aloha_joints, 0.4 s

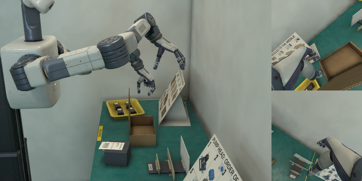R joints 105 13 -85 81 -111 87 -112, 625 23 472, 0 0 -100, 100 0 0, 96, tips 15 -12 123, 21 106 124, 4 106 125, -13 107 122, -28 104 102. L joints 31 58 -24 102 56 -83 22, 534 385 235, -22 0 -98, -98 2 22, 41, tips 15 -18 124, 24 -74 125, 6 -75 125, -10 -40 66, -21 -39 59. Torso joints 817. Base. Camera 438 -1451 846, 2 95 -31, 100 -3 -2
[0.549, 1.012, -0.414, 1.782, 0.978, -1.454, 0.383, 0.43, 0.015, -0.018, 0.124, 0.024, -0.074, 0.125, 0.006, -0.075, 0.125, -0.010, -0.040, 0.066, -0.021, -0.039, 0.059, 1.832, 0.222, -1.486, 1.413, -1.942, 1.510, -1.954, 1.00, 0.015, -0.012, 0.123, 0.021, 0.106, 0.124, 0.004, 0.106, 0.125, -0.013, 0.107, 0.122, -0.028, 0.104, 0.102, 0.817, 0.000, 0.000, 0.000]

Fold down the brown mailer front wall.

[0.588, 0.836, -0.536, 1.542, 0.859, -1.379, 0.315, 0.44, 0.015, -0.018, 0.125, 0.024, -0.075, 0.125, 0.006, -0.075, 0.126, -0.010, -0.041, 0.066, -0.021, -0.039, 0.059, 1.832, 0.222, -1.486, 1.412, -1.942, 1.509, -1.954, 1.00, 0.015, -0.012, 0.123, 0.021, 0.106, 0.124, 0.004, 0.106, 0.125, -0.013, 0.107, 0.122, -0.028, 0.104, 0.102, 0.817, 0.000, 0.000, 0.000]
